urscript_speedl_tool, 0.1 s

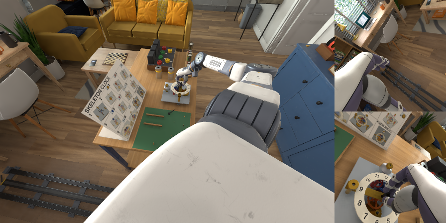R 94 617 662, 0 100 -1, -94 0 34, 6, tips 15 34 125, 24 54 125, 6 55 125, -10 42 59, -21 40 54. L -477 244 113, 0 100 0, 78 0 -62, 96, tips 15 12 123, 21 -106 124, 4 -106 125, -13 -107 122, -28 -104 102. Base. Head -52 55. Camera 737, 0 82 57, 100 0 0

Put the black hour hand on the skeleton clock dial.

speedl(in_tool([-0.001, -0.001, 0.012, 0.00, 0.00, 0.00]), a=5) # right
rq_move(255) # right
set_thumb([0.000, 0.000, 0.000]) # right
set_index([0.000, 0.000, 0.000]) # right
set_middle([0.000, 0.000, 0.000]) # right
set_ring([0.000, 0.000, 0.000]) # right
set_little([0.000, 0.000, 0.000]) # right
speedl(in_tool([0.000, 0.000, 0.000, 0.00, 0.00, 0.00]), a=5) # left
rq_move(0) # left
set_thumb([0.000, 0.000, 0.000]) # left
set_index([0.000, 0.000, 0.000]) # left
set_middle([0.000, 0.000, 0.000]) # left
set_ring([0.000, 0.000, 0.000]) # left
set_little([0.000, 0.000, 0.000]) # left
set_base([0.000, 0.000, 0.00])
set_head([0.00, 0.00])
